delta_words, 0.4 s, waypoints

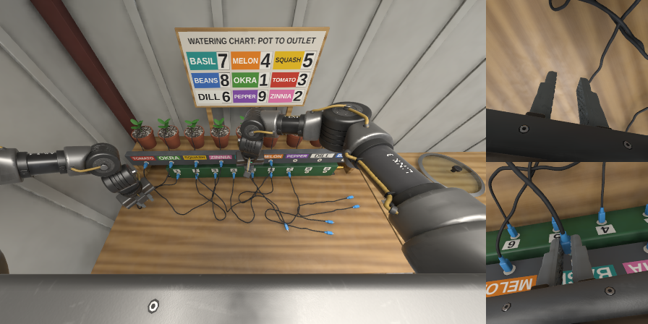R 26 601 438, -1 98 21, -100 0 -8, 12. L -408 646 292, -8 99 7, 63 0 78, 27. Base. Head 0 52. Camera 779, 0 79 62, 100 0 0

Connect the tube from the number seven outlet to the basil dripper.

R left 9 down 23 away 25 tipaway 5 cw 3 close 12 L right 1 B500500500
